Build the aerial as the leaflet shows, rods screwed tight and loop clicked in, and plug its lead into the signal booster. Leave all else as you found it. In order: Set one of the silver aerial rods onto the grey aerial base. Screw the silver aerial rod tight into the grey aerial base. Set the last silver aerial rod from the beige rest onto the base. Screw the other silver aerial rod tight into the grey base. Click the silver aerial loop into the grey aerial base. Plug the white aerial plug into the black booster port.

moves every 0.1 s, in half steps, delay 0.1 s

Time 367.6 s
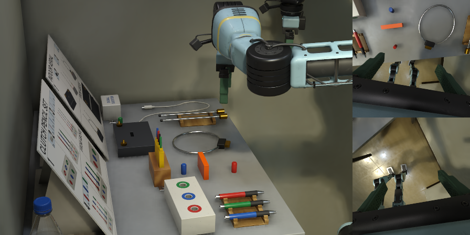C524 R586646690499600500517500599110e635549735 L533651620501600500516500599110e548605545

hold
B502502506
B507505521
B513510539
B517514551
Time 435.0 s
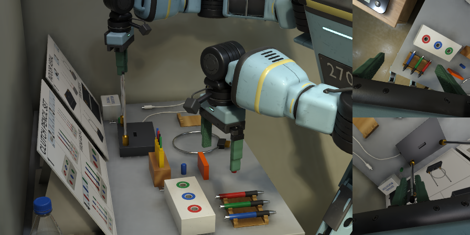C524 R459649662500600500485500401017e528604693 L522651530501600500456500590110e578605477

R500500500499432499500
R500500500
R500500500500496500500
R501500499500508500500
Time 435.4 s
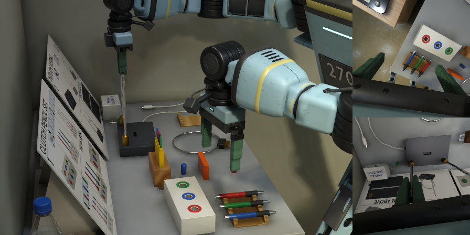C524 R459649662500600500526500403007e528605693 L522651530501600500456500590110e578605477

R501500499501550501500
R500500500501594501500
R500500500501612501500e496496499
R500500500503616500500
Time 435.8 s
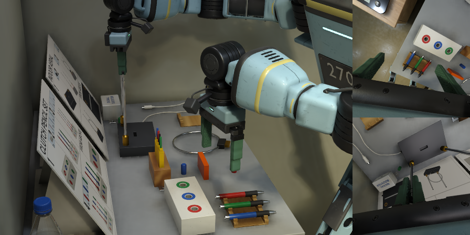C524 R459649662500600499480499402007e528605693 L522651530501600500456500590110e578605477

R499500501504618501500
R500500503504618501500
R501500504504616501500
R501500504503618500500e500496500
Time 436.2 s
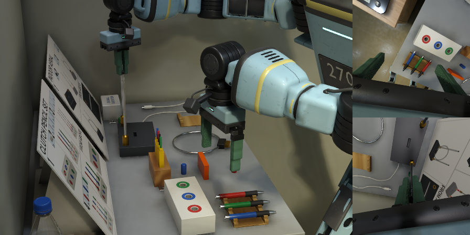C524 R459649661500600499412499453008e528605693 L522651529501600500456500590110e578605477

R501500501503618500500
R503500503504618499500
R501500501503616500500
R501500499503616500500
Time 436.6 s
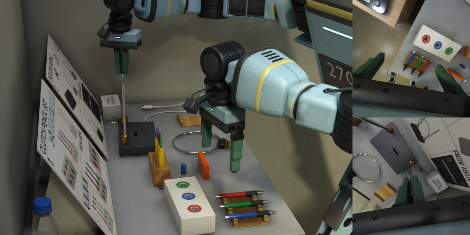C524 R459649662500600500408500539008e528605693 L522651530501600500456500590110e578605477

R501500499501618499500
R501502499500616500500e500500500
R503502497501616501500
R501502496503616500500
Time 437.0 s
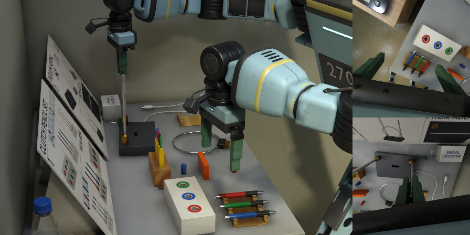C524 R459649662500600500472500596007e528606693 L522651530501600500456500590110e578605477

R501502496503616500500
R501504496501618501500e501500501
R501504496501618501500
R500506494501616501500
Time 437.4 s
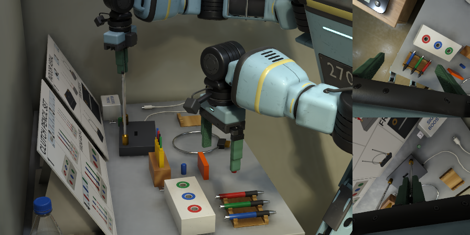C524 R459648663500600500557500582007e528606693 L522651530501600500456500590110e578605477

R500506494501616501500
R500506494501616501500
R500506494503616500500e499498499
R500508494501616499500
